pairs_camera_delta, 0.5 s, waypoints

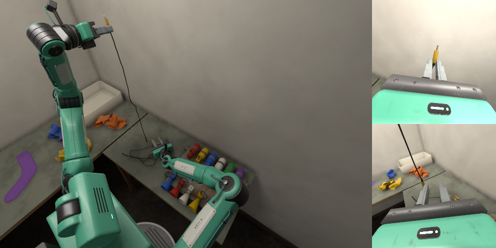R -179 101 1081, -49 -47 74, 87 -37 34, 27. L -287 -346 662, 57 -49 66, 78 8 -62, 10. Base. Camera 1145, 1 -65 -76

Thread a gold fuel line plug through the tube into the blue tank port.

R: position x=+0 y=-1 z=+1 rotation rx=-0.1 ry=-0.1 rz=+0.0 | L: position x=+0 y=+0 z=+0 rotation rx=-0.1 ry=-0.4 rz=+0.0 grip=-10 | base forward=+0 left=+0 turn_left=+0.0
